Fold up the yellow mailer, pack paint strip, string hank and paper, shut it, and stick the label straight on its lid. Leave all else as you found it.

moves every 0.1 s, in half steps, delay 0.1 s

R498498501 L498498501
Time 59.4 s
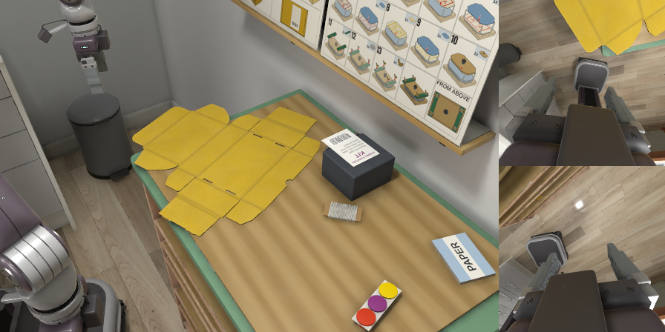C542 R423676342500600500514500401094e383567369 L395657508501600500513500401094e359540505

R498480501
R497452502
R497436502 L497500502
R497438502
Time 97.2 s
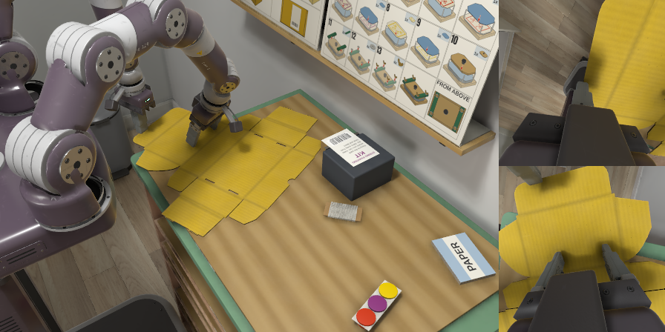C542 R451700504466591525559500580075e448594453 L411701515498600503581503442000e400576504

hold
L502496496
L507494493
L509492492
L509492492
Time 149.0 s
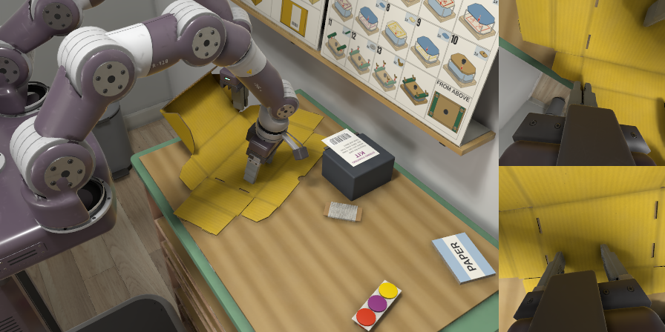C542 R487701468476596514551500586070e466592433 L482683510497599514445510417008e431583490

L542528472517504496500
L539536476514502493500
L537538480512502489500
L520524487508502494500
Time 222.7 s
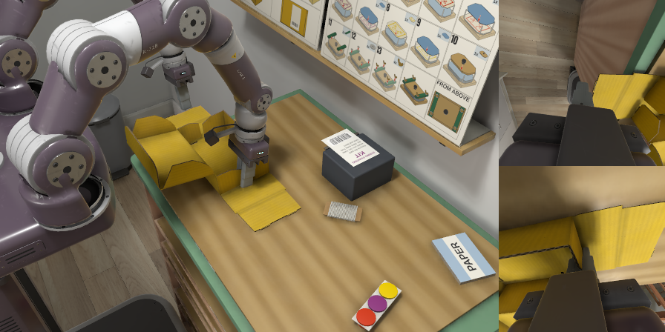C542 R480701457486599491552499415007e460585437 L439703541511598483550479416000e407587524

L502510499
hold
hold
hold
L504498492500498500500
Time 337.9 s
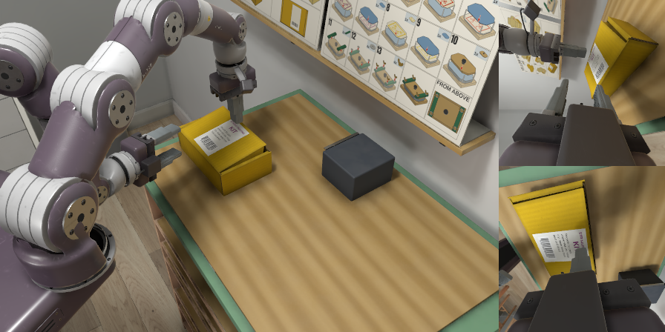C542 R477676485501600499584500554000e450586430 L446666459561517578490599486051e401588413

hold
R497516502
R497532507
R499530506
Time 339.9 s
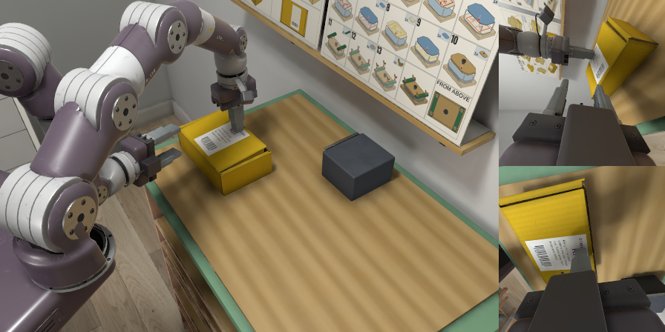C542 R476681486501600500584499554000e450588431 L446666458561517578491599486051e401588413

R507446442500500500540
R509444431500500500528
R510448428498500501525
R508458440
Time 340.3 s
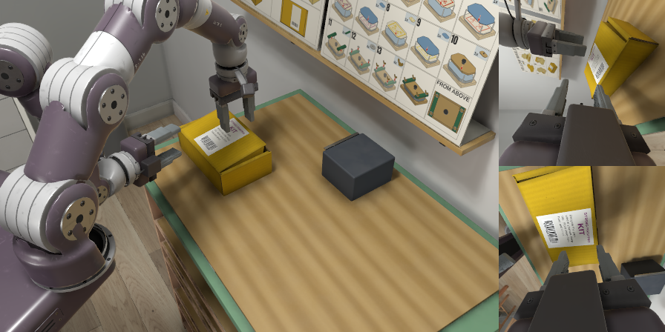C542 R478670474501600501584499554055e450574422 L446666458561517578491599486051e401589413

R506468455
R503482476
R499494491499500498500
hold
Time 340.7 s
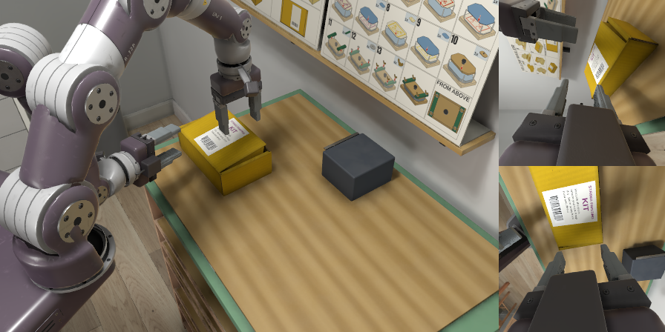C542 R480663465501600500584499554070e450567415 L446666458561517578491599486051e401589413

hold
hold
hold
R502512513500500500478
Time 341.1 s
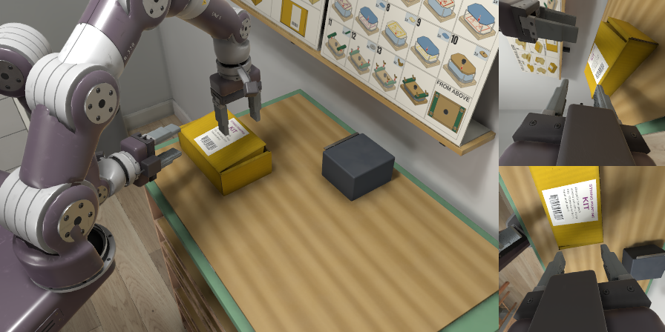C542 R480663465501600500584499554070e449566415 L446666458561517578491599486051e401589413

R506526527500500500460
R509536535500500500460
R507538536500500500462
R505538533
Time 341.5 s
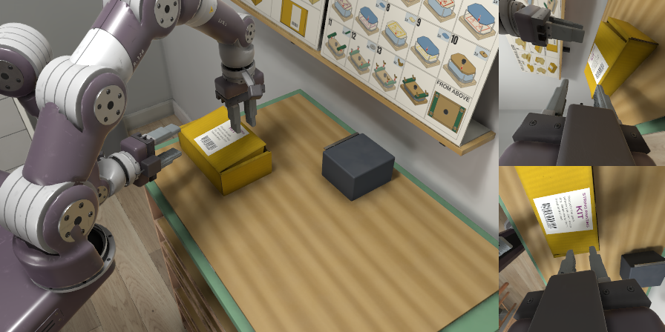C542 R482671471501600499584500554000e452575421 L446666459561517578490599486051e401589413

R504538528
R503536519
R501534512
R498526504
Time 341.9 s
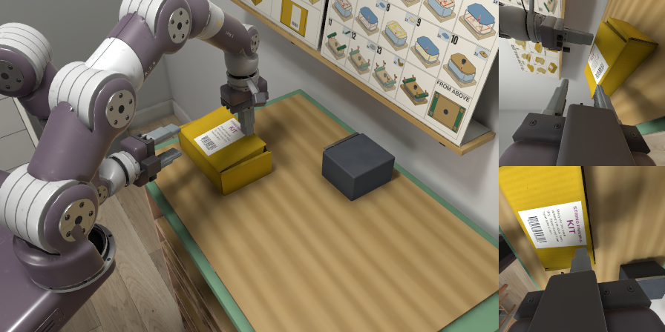C542 R483678476501600499584500554000e454582425 L446666458561517578490599486051e401588413

R497520499
R497516499
R496516498
R496516498
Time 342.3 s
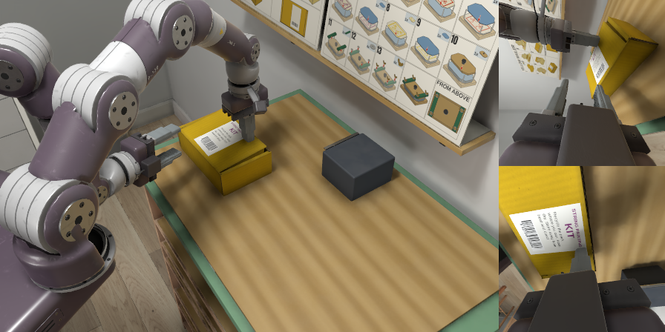C542 R483683476501600499584500554000e454585427 L446666458561517578491599486051e401588413

R497514499
R497508499
hold
hold
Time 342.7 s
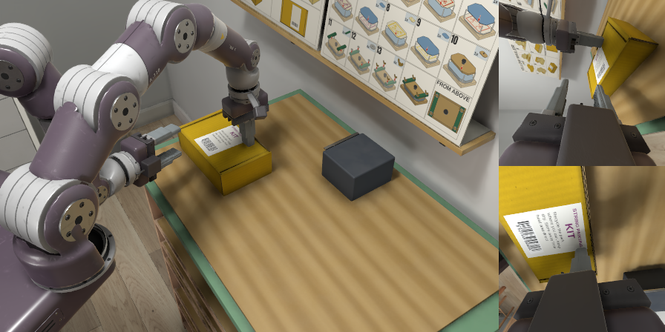C542 R483686476501600499584500554000e455587427 L446666458561517578490599486051e401589413

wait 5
R496498501
hold
hold
hold
R497494499
R497488499
R497484499
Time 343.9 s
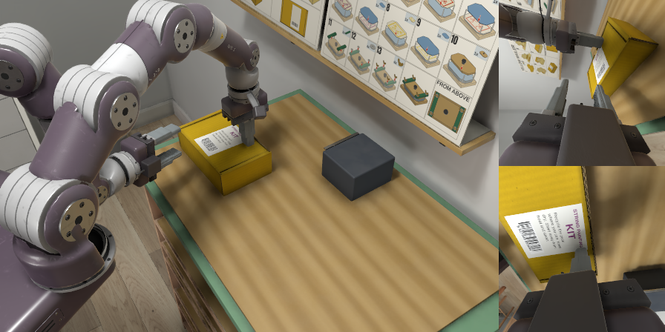C542 R482685476501600499584500554000e454586427 L446666458561517578490599486051e401589413

R496484498
R496490498
hold
hold
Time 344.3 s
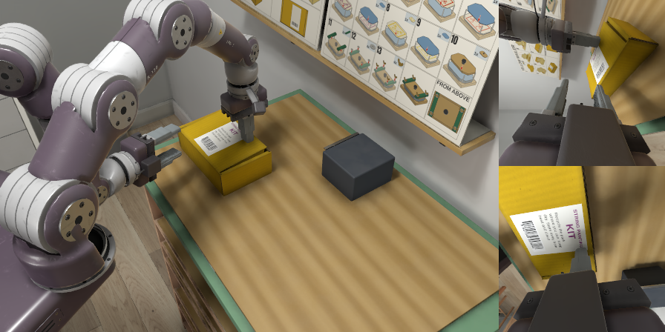C542 R482683476501600499584499554000e454585427 L446666458561517578491599486051e401589413

R499508498
R500516500
R500516500
R500512500
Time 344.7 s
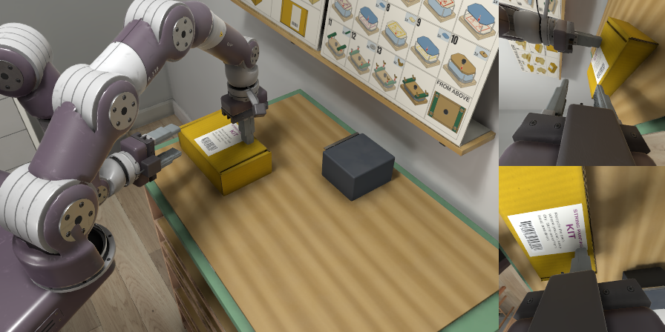C542 R482685476501600499584500554000e455587428 L446666458561517578491599486051e401589413

R500510500
R500510500
R501512502
hold
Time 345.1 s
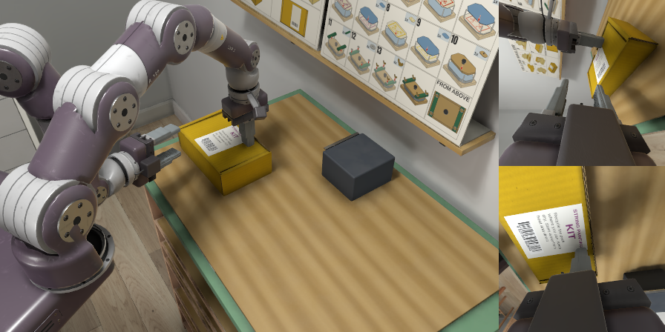C542 R483686476501600500584500555000e455588428 L446666458561516578491599486051e401589413

hold
R501506502
R501502502
R501498502
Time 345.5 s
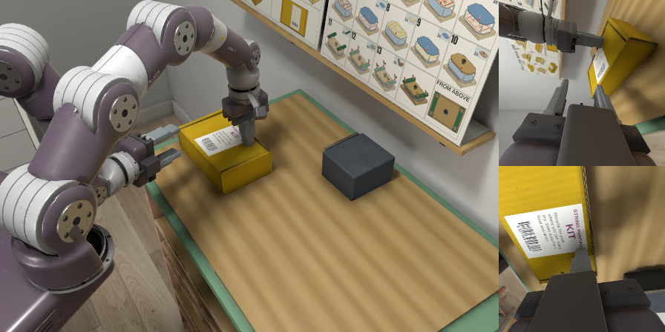C542 R483686477500600499584500555000e455588428 L446666458561517578491599486051e401589413

R501490502
R499472498
R498454489
R497446473
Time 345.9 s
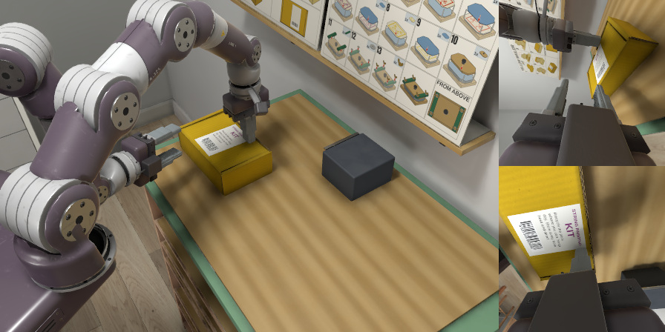C542 R483683477501600499584500554000e455586427 L446666459561517578490599486051e401589413

R498442461
R499442448
R500444440
R500456447
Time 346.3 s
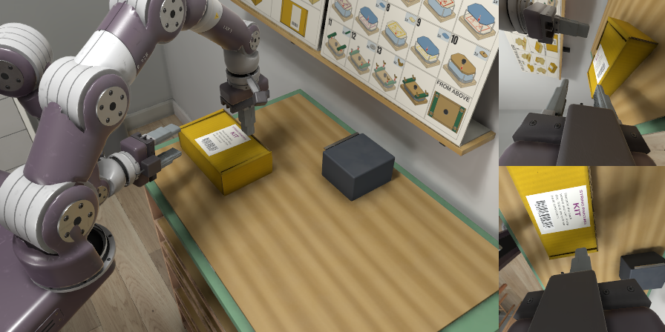C542 R484669466501600500584499555000e453571417 L446666458561517578491599486051e401589413

R499468460
R497482478
hold
hold
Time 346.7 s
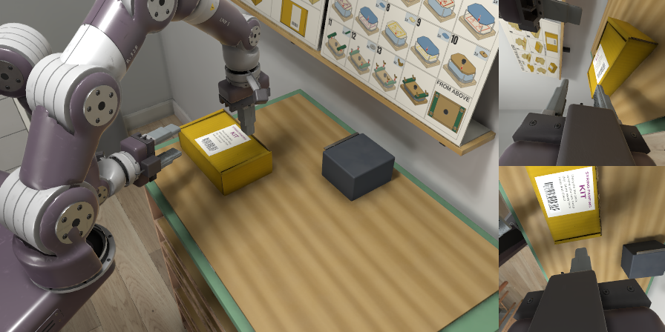C542 R484665460501600500584499555000e452567413 L446666458561517578491599486051e401589413

hold
R502490484500500500523
R505484468500500500540
R505480461500500500540
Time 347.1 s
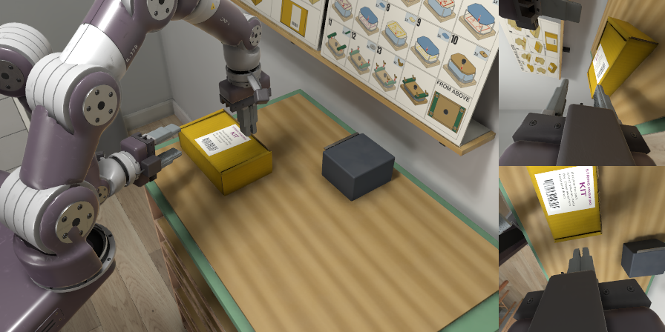C542 R485664458501600500584500554020e452566413 L446666459561517578490599486051e401589413

R505480461500500500534
R506482462
R505484468
R502488482
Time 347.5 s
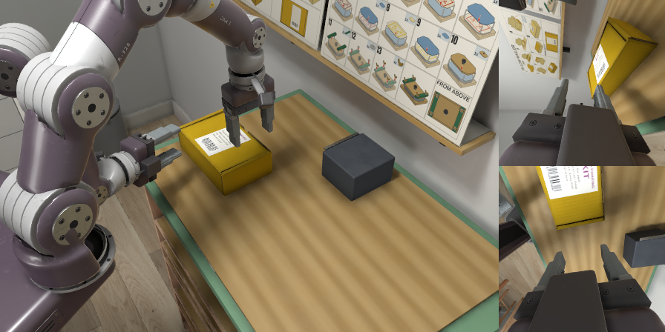C542 R487660449501600500584499554070e452560406 L446666458561517578491599486051e401589413

hold
R497498499
hold
hold
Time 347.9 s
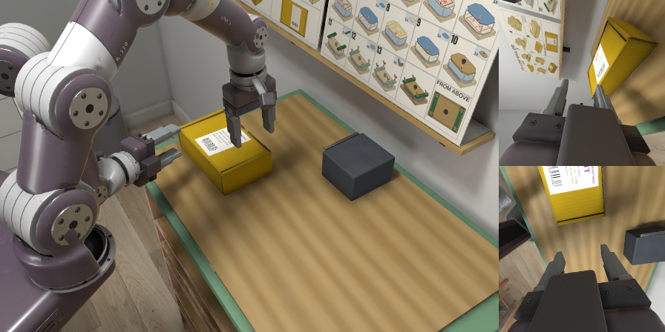C542 R487660449501600500584500554070e452560405 L446666459561517578490599486051e401589413

hold
hold
hold
hold
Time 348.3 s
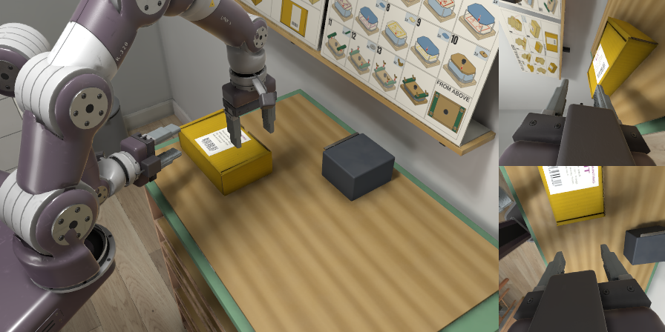C542 R487660449501600500584500554070e452560405 L446666458561517578491599486051e401589413

hold
hold
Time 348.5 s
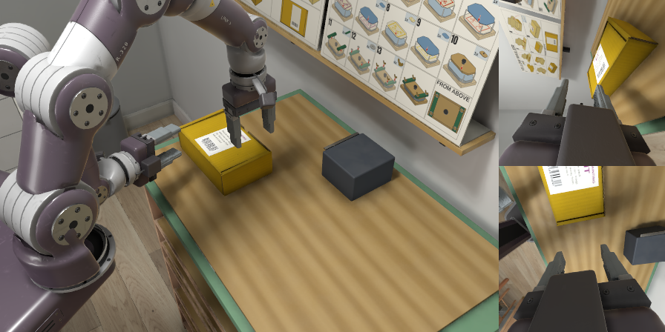C542 R487660449501600500584500554070e452560405 L446666458561517578490599486051e401589413

hold
hold
hold
hold
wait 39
done
